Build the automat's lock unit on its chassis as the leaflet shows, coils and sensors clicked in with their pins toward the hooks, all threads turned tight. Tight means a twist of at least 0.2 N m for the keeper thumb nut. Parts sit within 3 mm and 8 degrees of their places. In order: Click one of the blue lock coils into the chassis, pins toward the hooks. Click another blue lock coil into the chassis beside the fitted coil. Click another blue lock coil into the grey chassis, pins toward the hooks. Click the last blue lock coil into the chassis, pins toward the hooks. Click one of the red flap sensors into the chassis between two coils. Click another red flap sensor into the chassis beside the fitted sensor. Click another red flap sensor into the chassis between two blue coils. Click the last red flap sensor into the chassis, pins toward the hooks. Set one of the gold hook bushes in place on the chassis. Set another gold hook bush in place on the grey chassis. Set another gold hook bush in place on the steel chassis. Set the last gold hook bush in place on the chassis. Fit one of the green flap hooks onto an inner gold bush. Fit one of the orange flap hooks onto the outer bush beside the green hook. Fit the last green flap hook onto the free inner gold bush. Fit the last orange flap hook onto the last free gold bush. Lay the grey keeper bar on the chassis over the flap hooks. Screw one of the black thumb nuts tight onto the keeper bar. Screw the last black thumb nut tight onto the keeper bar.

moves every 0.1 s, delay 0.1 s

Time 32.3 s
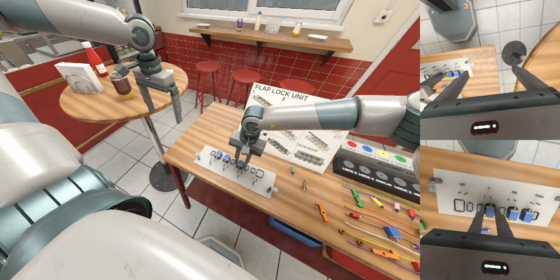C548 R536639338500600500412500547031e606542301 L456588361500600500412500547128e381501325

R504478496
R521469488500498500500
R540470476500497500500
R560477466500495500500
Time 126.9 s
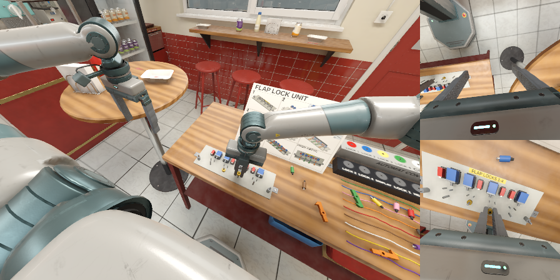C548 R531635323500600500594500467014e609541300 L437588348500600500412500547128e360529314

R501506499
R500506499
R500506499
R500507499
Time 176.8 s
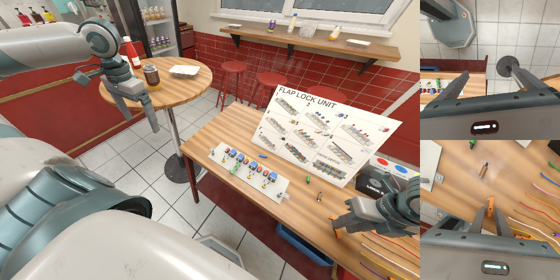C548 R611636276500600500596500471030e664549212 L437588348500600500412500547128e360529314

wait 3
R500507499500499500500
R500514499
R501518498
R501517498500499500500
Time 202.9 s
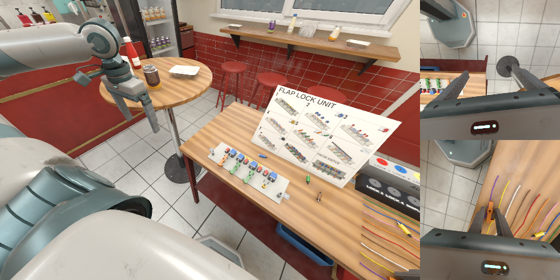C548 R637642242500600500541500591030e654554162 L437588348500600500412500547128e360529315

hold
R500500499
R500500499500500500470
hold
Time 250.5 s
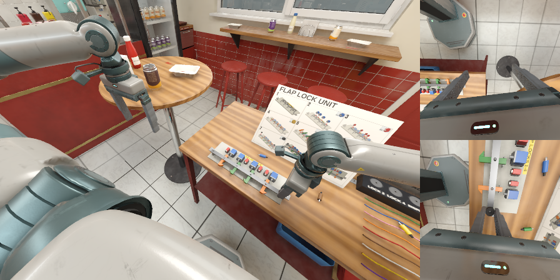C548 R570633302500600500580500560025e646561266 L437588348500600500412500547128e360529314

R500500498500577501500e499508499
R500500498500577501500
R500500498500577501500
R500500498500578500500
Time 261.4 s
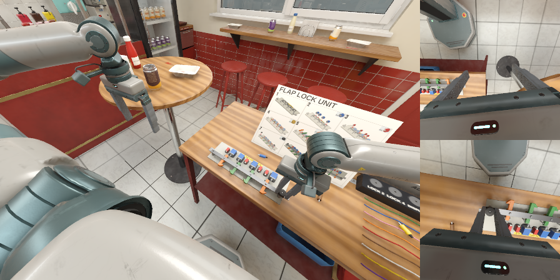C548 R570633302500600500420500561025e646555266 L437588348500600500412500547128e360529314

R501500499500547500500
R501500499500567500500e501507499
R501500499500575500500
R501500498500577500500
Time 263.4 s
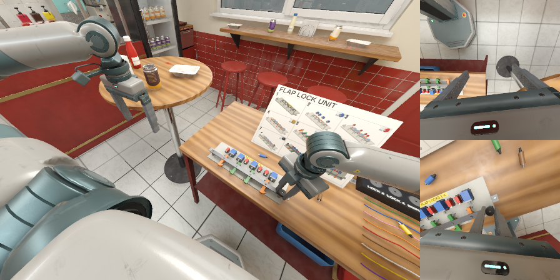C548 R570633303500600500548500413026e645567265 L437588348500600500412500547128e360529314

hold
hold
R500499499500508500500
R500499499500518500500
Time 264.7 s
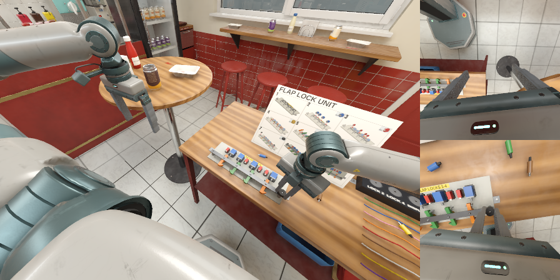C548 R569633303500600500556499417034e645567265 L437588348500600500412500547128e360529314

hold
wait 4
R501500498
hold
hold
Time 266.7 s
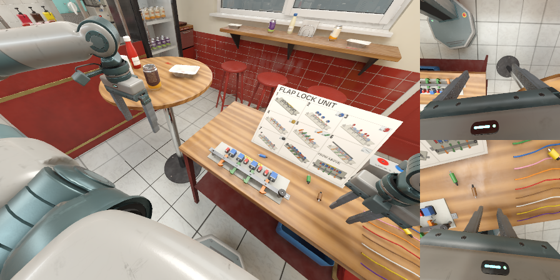C548 R619628280500600500555500416041e664558208 L437588348500600500412500547128e360529314

R579501461
R578501461
R579500462
R578500462
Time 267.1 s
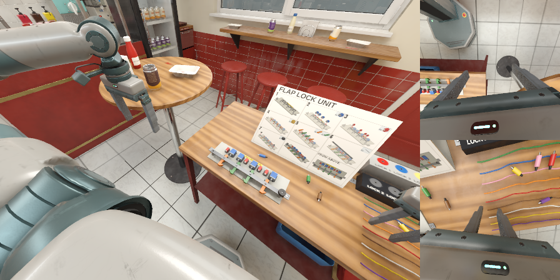C548 R644628269500600500555500416041e662556185 L437588348500600500412500547128e360529314

R578500462
R578500461
R579500461
R579500461
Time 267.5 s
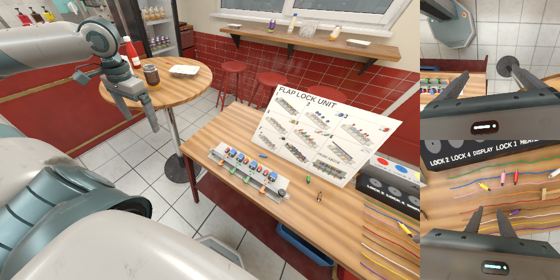C548 R666628259499600500555501416041e659554173 L437588348500600500412500547128e360529314

R578501462
R578500462
R578500462
R578500462
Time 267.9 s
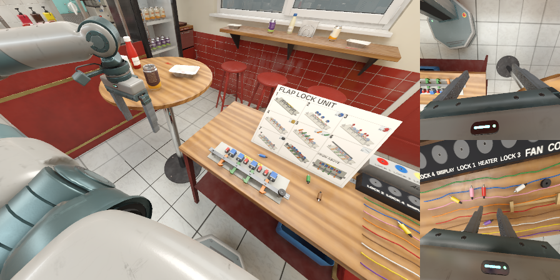C548 R691629247499600500555501416041e657554169 L437588348500600500412500547128e359529315

R578501462500500499500e506501513
R576502464e509501521
R569505468
R559508472
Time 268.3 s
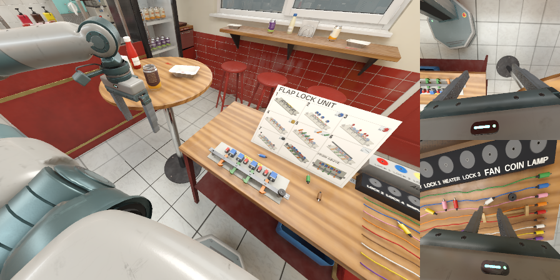C548 R716630235499600501555501416041e659554174 L437588348500600500412500547128e359529315

R540512482
R522514490
R508513497
R502509500
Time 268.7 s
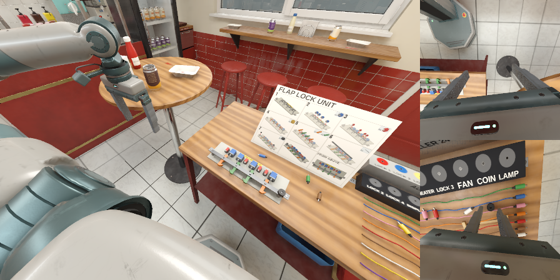C548 R729634229499600501555501416041e660556180 L437588348500600500412500547128e359529314

hold
hold
hold
hold
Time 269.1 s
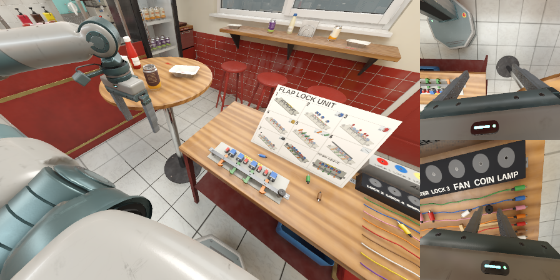C548 R729635229500600500555500416041e661556180 L437588348500600500412500547128e359529315

hold
hold
R498498500
hold
R497498500
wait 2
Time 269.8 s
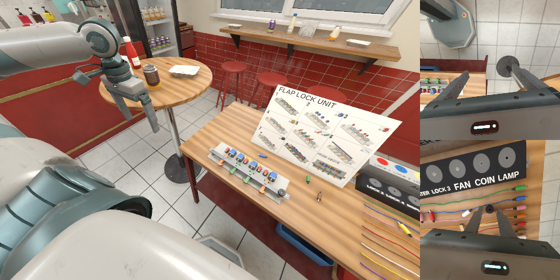C548 R729635230500600500555500416041e660556180 L437588348500600500412500547128e359529315

R499499500
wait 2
R498505499
R497511499
R497515499
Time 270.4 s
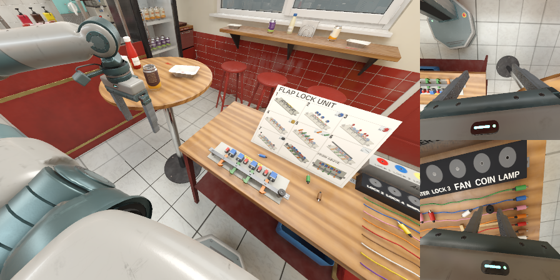C548 R728638230500600500555500416041e660557180 L437588348500600500412500547128e359529315

R498515499
R499511499
R499507499
hold
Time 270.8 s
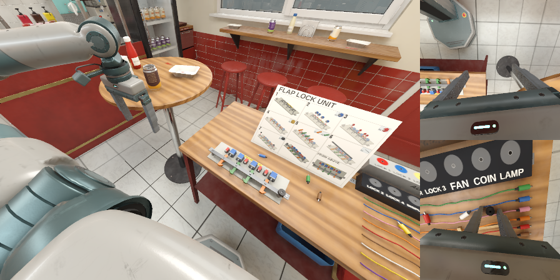C548 R728641229500600500555500416041e660558180 L437588348500600500412500547128e359529314

hold
hold
R499499500500500500460
hold
hold
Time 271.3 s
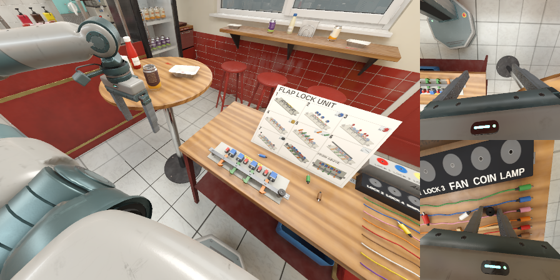C548 R728642229500600500555500416024e661558180 L437588348500600500412500547128e359529315

hold
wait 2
R499488499
R497477500500498500500
R486463506500492500500
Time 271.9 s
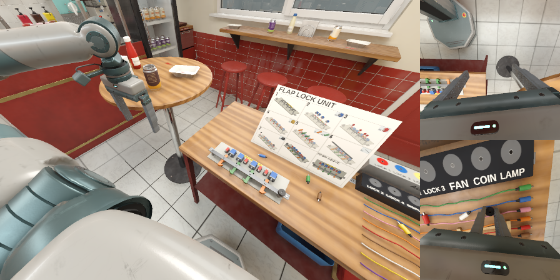C548 R728639230500600500555500416024e660557180 L437588348500600500412500547128e359529314

R471457515500483500500
R452464526500472500500
R437476534500463500500
R427488540500457500500
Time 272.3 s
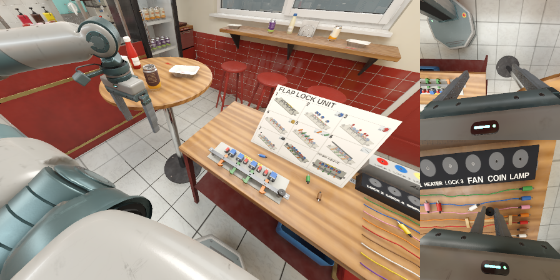C548 R719629235501600500570500428024e659554174 L437588348500600500412500547128e359529315

R423495542500454501500
R421497543500453501500
R421498543500452502500
R420498543500452501500
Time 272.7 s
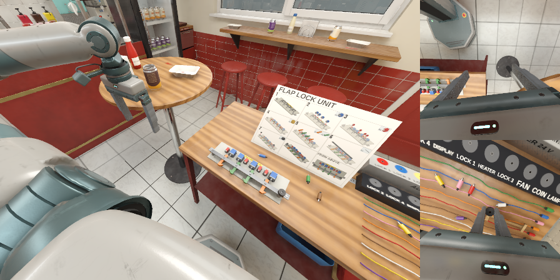C548 R696627248501600500595499470024e658554171 L437588348500600500412500547128e359529315

R420498543500453501500e507501519
R421498544500453501500e509502527
R421498544500453501500e510502534
R421498544500452501500e511503541
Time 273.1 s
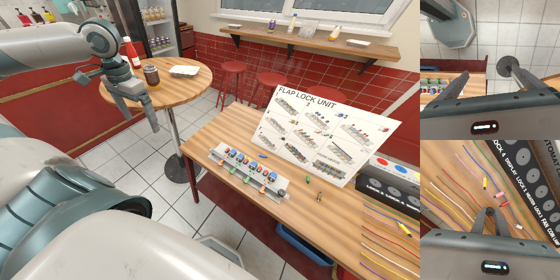C548 R668626263501600500596499527024e660555178 L437588348500600500412500547128e360529315

R421498543500452501500
R421498543500453501500
R421498543500453501500
R422498543500453501500
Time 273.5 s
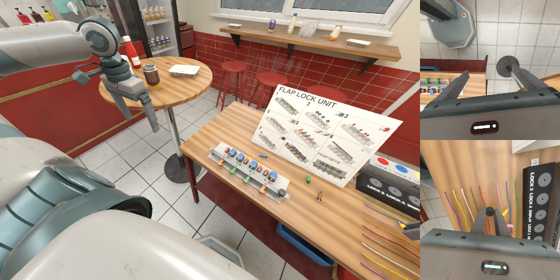C548 R643625276501600500570499572024e663555194 L437587348500600500412500547128e360529314

R422498543500453501500
R422498542500453501500e499504578
R422498542500454501500
R422497542500453501500
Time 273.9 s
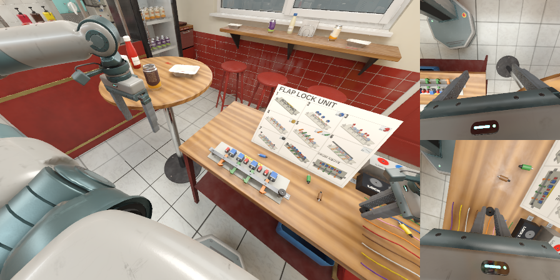C548 R622625288501600500531500595024e663557218 L437588348500600500412500547128e360529314

R422497542500453500500
R422497542500453500500
R422497542500454500500e469503589
R423498542500454501500e462501587
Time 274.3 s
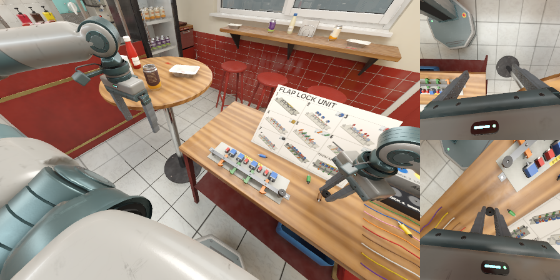C548 R597625302501600500480500598024e656559246 L437588348500600500412500547128e360529314

R423498542500454501500e456500584
R423498542501453501500e452499579
R423497542501453501500
R423497542501453501500
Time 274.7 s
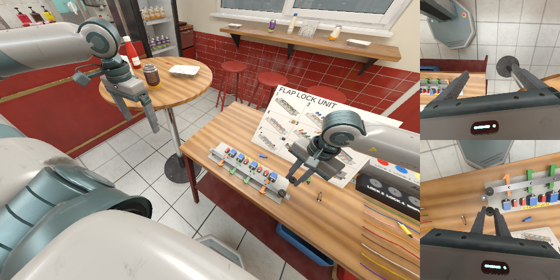C548 R573625315500600499435501576024e642559272 L437588348500600500412500547128e360529314

R423497542501453500500
R423497542501454500500
R423498542501454500500
R423498542501454501500
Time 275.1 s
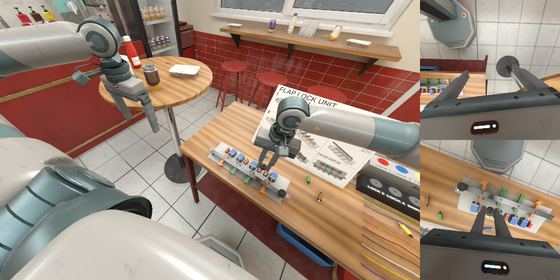C548 R548624328500600499406501534024e621558292 L437588348500600500412500547128e360529314

R423498542501453501500
R423498542501453501500
R425498542501454500500
R431501538501458500500
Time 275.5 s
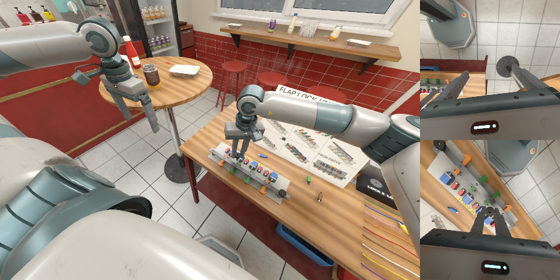C548 R524623342500600499401500483024e597557306 L437588348500600500412500547128e360529314

R441505533502464500500
R460511522502475501500
R478514512502485501500
R493513505
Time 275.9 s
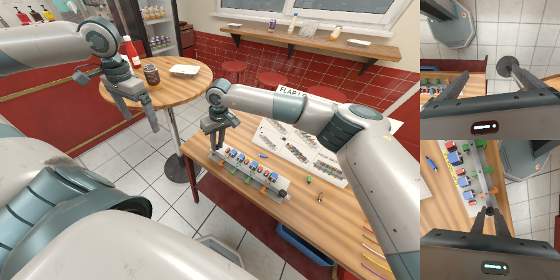C548 R505626352501600500415500447024e580558311 L438588347500600500412500547128e361528313

R499510501
hold
hold
hold
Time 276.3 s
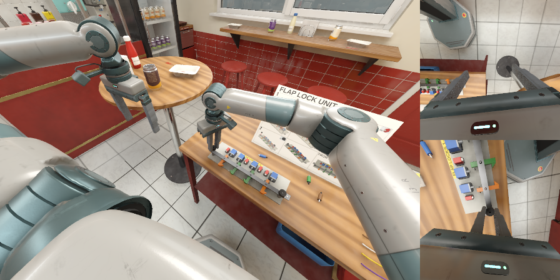C548 R505629352500600500417500445024e579559311 L437588347500600500412500547128e360529314

hold
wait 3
R501499498
R502499498
hold
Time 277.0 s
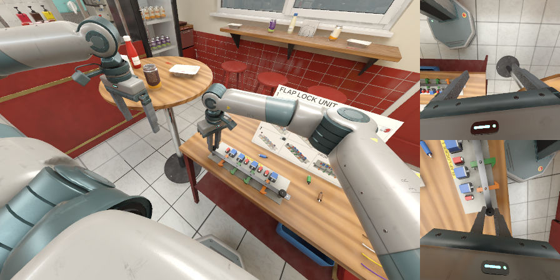C548 R505629352500600500416500445024e579559311 L437588347500600500412500547128e360529314

R502499498
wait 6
R500499499
R499501500
R499503500
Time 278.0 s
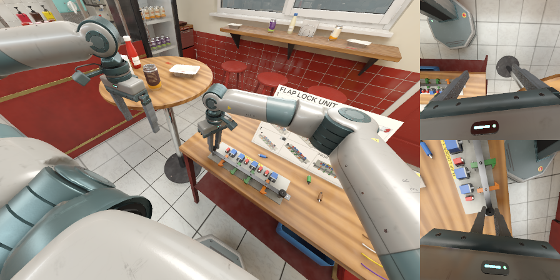C548 R505629352500600500416500445024e580559311 L437588347500600500412500547128e360529314

R499505500
R500505499
R500506499
R501506499
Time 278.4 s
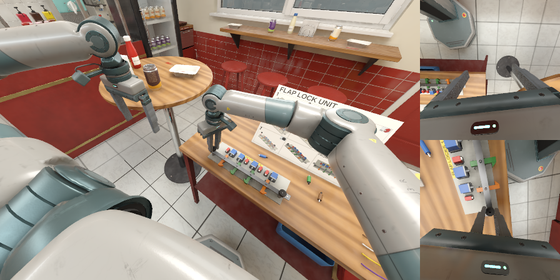C548 R505631353500600500416500445024e579560311 L437588347500600500412500547128e360529314

R501505498
hold
hold
hold
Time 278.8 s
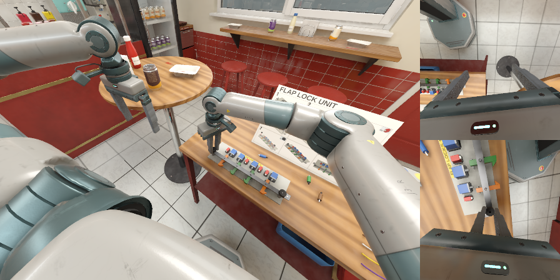C548 R505632353500600500416500445024e579561310 L437588347500600500412500547128e360529313

hold
R501499498500524500500
R501499498500547500500
R500499498500567500500
R500499498500575500500
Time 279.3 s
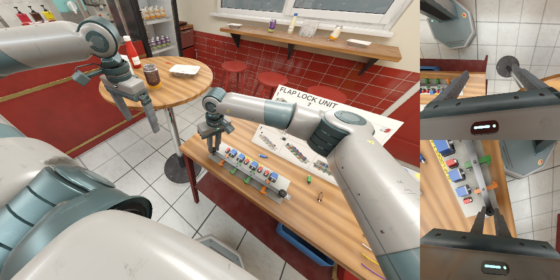C548 R505632353500600500402500479024e579562310 L437588347500600500412500547128e360529313

R500499498500578500500
R500499499500578500500
R500499499500578501500
R501499499500578501500e499511499
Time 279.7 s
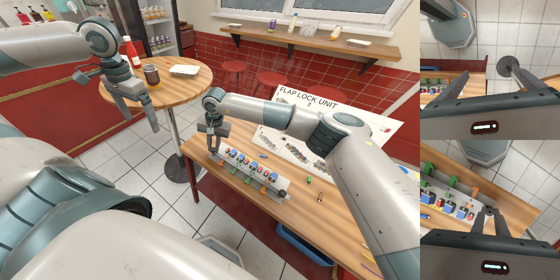C548 R505632353500600500414500550024e579563310 L437588347500600500412500547128e360529313

R501499499500578500500
R501499499500578500500
R501499499500578500500
R501499499500578500500
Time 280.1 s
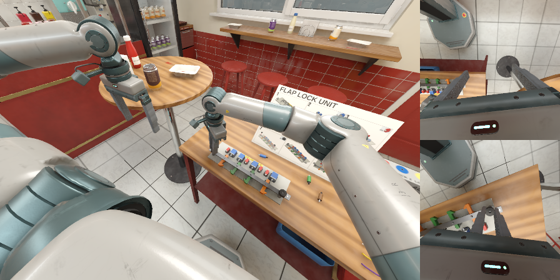C548 R505632353500600500481500598024e578566310 L437588347500600500412500547128e360528313

R501499499500578500500e496512499
R501499499500578500500
R501499499500578500500
R501499499500578500500
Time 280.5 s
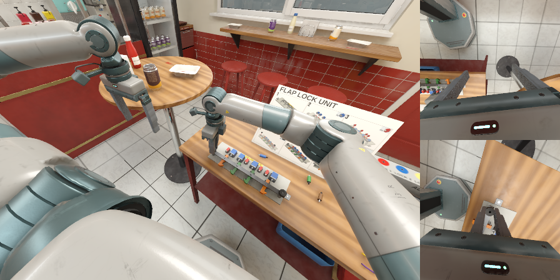C548 R505632353500600500561500579024e578570310 L437588347500600500412500547128e360528314

R501499499500578500500
R501499499500578500500
R501499499500578500500e495515498
R501499498500578500500
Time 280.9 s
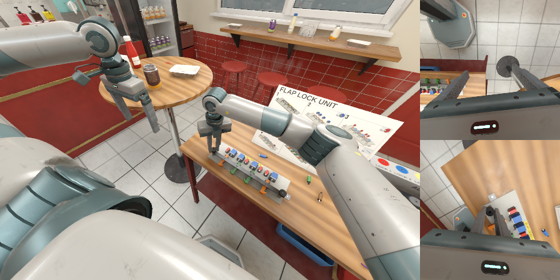C548 R505632353500600500600500506024e578573309 L437588347500600500412500547128e361528314

R501499498500578500500
R501499498500578500500
R501499498500578500500
R501499498500578500500e491518497
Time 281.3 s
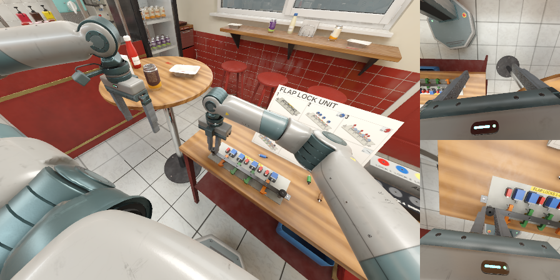C548 R505632353500600500563500422024e577578308 L438588347500600500412500547128e361528313

R501499498500576500500
R501499498500559500500
R501499498500536500500
hold
